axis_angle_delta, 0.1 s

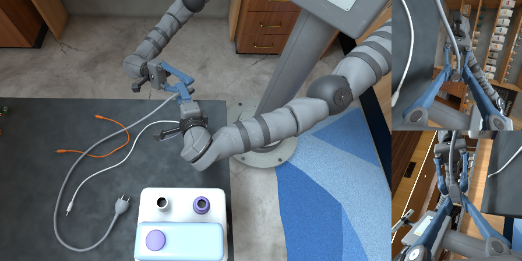R 534 -126 83, -19 95 26, 24 30 -92, 21. L 576 -116 97, -46 -82 -36, -23 -28 93, 30. Camera 846 227 719, -31 -31 -90, -72 69 1

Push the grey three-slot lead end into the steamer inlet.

right position: 0.0 0.0 0.0; rotation: 0.18 -0.98 0.12 0.2; gripper: 0.0
left rotation: 0.07 -0.44 0.89 0.1; gripper: 0.0
